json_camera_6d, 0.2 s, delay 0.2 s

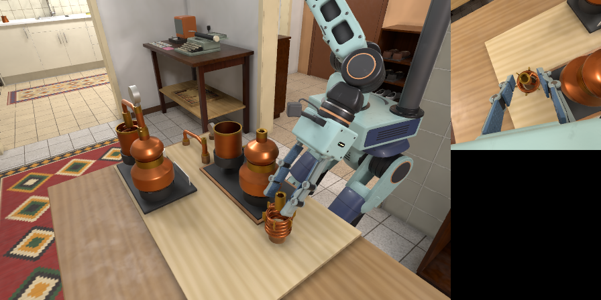R 116 97 550, -47 84 26, -39 -46 80, 53. Camera 1271, -5 -85 -53
{"arm": {"position": [0.116, 0.097, 0.550], "rotation": [-0.793, -0.268, -0.546, -0.391, -0.464, 0.795], "gripper": 0.053}}

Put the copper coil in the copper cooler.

{"arm": {"position": [0.117, 0.096, 0.549], "rotation": [-0.793, -0.269, -0.546, -0.391, -0.463, 0.796], "gripper": 0.013}}
